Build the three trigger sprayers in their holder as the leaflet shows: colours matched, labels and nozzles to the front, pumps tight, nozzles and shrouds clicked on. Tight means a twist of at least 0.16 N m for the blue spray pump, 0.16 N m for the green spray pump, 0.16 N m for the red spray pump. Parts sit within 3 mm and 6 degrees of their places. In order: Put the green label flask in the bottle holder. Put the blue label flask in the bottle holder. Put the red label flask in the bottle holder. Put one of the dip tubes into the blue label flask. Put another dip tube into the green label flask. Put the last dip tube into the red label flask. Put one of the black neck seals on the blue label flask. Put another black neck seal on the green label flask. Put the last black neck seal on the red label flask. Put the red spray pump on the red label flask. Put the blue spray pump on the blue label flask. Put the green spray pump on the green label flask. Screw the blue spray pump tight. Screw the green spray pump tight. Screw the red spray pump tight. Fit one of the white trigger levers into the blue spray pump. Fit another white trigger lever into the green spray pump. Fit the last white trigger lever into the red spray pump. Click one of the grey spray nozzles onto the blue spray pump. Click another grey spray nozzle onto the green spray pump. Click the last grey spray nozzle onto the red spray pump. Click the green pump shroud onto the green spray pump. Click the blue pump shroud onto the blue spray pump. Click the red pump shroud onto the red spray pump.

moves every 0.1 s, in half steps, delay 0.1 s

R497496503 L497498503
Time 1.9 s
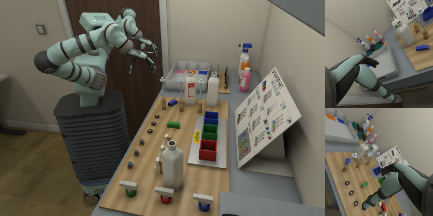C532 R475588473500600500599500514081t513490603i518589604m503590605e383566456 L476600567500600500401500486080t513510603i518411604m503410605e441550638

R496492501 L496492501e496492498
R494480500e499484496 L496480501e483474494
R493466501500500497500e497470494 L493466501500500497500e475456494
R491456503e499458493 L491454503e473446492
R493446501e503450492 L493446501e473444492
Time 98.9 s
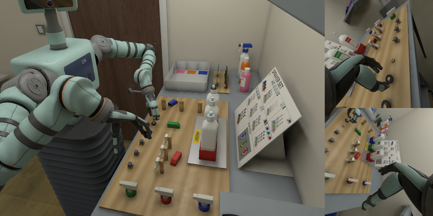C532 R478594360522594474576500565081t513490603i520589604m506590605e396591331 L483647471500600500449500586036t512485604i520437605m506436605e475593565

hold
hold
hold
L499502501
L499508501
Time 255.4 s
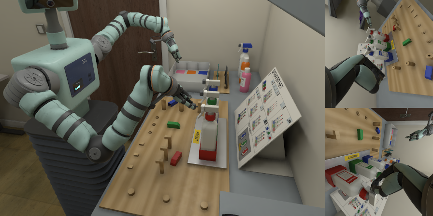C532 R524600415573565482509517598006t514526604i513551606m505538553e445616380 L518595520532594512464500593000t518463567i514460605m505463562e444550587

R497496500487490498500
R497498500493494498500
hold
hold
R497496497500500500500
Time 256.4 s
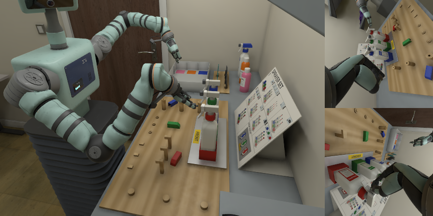C532 R524600415575564482505522597006t514526604i513551606m505538553e446615379 L518595520532594512464500593000t518463567i514460605m505463562e444550587

R497498497513508499500e494514511
R497498497517510498500
R497498497517510498500
R496498498516508499500
R496498498514508498500
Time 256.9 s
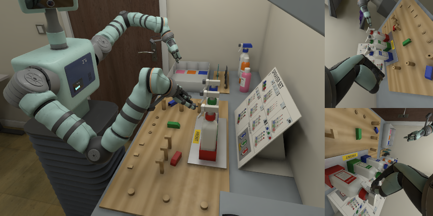C532 R524600415574565485512509599006t514526604i513551606m505538553e444618381 L518595520532594512464500593000t518463567i514460605m505463562e444550587

R497498497510506499500
R497498497507504499500
hold
hold
hold
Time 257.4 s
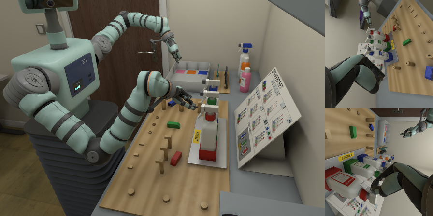C532 R524600415574566487516502599006t514526604i513551606m505538553e442621382 L518595520532594512464500593000t518463567i514460605m505463562e444550587

hold
hold
R499496499499500501500
R501496499496502501500t500518494
R504498499496504501500
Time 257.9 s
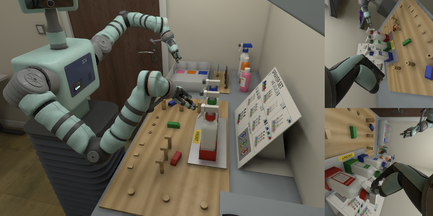C532 R524600415574566486516503599006t514526604i513551606m505538553e442620382 L517595520532594512464500593000t518463567i514460605m505463562e444550587

R507498499496504501500
R510496496
R511494495500500503500
R513492493501500504500
R513492493501500504500
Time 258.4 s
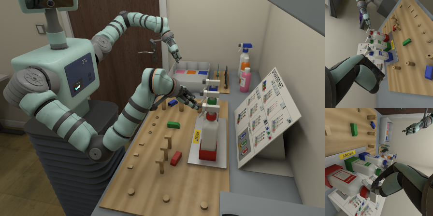C532 R528600415572567483518506598006t512526604i513550605m505538553e445618383 L518595520532594512464500593000t518463567i514460605m505463562e444550587

R514494495t503519493
R516496493e510492510
R514498495
R510500496500502500500
R504498496
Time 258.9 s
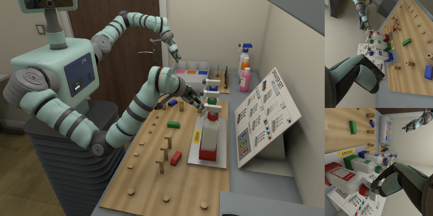C532 R531599414571569483518505598006t514526604i514550605m505538553e447615384 L517594520532594512464500593000t518463567i514460605m505463562e444550587

hold
R500498497
R494498497
R489500500500500497500
R483502502500500494500
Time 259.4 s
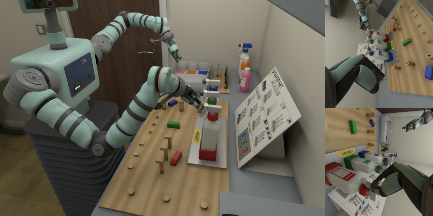C532 R531600414571568483519505598006t513525604i513550605m505538553e447616384 L518595520532594512464500593000t518463567i514460605m505463562e444550587

R483502502500500494500
R487500501499500496500
R492498500
hold
hold
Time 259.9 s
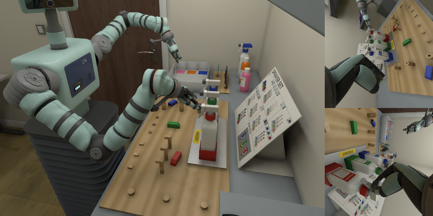C532 R529600414573566482519506598006t513525604i513550605m505538553e445618384 L517594520532594512464500593000t518463567i514460605m505463562e444550587

R497496497504498499500
R497496497507498499500
R496496498509500497500
R496496498509500497500
hold
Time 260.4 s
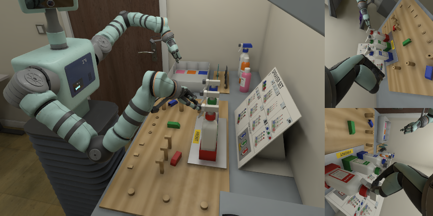C532 R529600414574566486518500598006t512525604i513550605m505538553e444619384 L518595520532594512464500593000t518463567i514460605m505463562e444550587

R496498498503500500500
hold
hold
Rt503519493
Lt500500507i499493502m500500503
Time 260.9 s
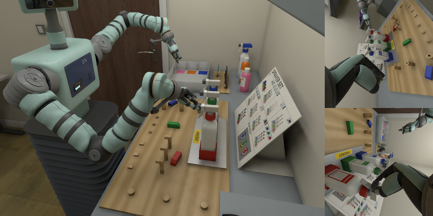C532 R528600414574566487518499598006t512525604i513550605m505538553e443620384 L518595520532594512464500593000t518463567i514460605m505463562e444550587

Lt498507525i500476504m499497519
Lt496528536i502465503m499477537
Lt496543528i504462498m500456537
Lt497539513i503475497m501456523
Lt499525501i502483496m501467507
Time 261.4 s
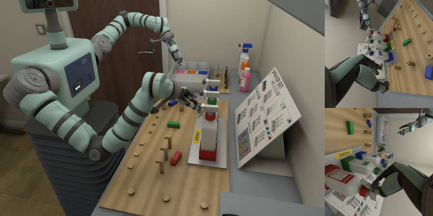C532 R528600414574566487518499598006t512525604i513550605m505538553e443620384 L518595520532594512464500593051t514493604i516424608m504435603e444550587

Lt499512498i503490497m501483500
Lt500505499
hold
Rt503517495i502484494 Lt500495501i501501500m500502500
Rt501507498i501493498 L495504491500502500500t500488501i501506500m500508500
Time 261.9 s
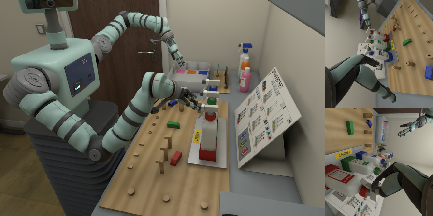C532 R528600414574566487518499598006t512525604i513550605m505538553e443620384 L518595520532594512464500593080t513510603i519413605m505411605e444550587

Rt500499500i501500500 L492514480500506500500t500487501i501510500m500513500
Rt500499500i500501500 L487530463500512497500t500488500i500508499m500512500
Rt500499500i500502500 L483548447500518497500t500488500i500509499m500512500
Rt500498500i500502500 L480560433500522497500t500488500i500511500m500512500
Rt500496500i500505500 L476568423502524496500t500494500i500511500m500511500
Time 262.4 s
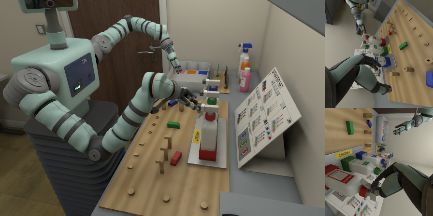C532 R528600414574566487518499598010t512523604i513553606m505538553e443620384 L515604510534594509475500597052t513492605i520427605m505427605e449556586

Rt500493500i499508500m500500503 L474572420502526496500t500495500i500505500m500505500
Rt500495500m500500504 L474570420500526497500t499500500i500501500m500501500e553572472
R492492500t501498500m500500505 L474570420499524496500t500498500i500501500m500500499
R484486498m500500505 L474572420499524496500i500502500m500502500
R468480489500504503500t500501500 L475572419499526496500t500498500
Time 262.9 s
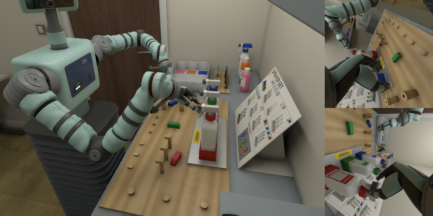C532 R528599415574566487518498598019t513517604i512561606m505538557e443620384 L509625488539592500499500600039t513486605i520435605m505435605e464576579

R451474478501510507500 L477570420500526494500t500499500m500500501
R437474457503518511500m500500502e487496466 L475566427502524496500m500501500
R427476437505524517500e480492450 L478558436500520497500
R420482422507528521500e471486429 L484542452499516499500
R422488412508530523500m500500501e461480416 L489526469499510499500
